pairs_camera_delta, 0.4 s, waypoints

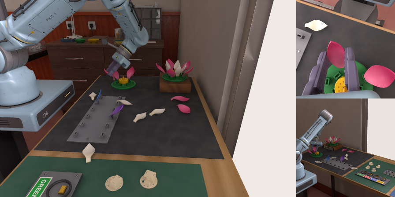R -172 -121 819, -65 76 2, -46 -41 79, 27. Camera 324, 0 -90 -44

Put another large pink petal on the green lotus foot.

position x=+0 y=+5 z=+2 rotation rx=+0.7 ry=-0.5 rz=+0.1 grip=-9
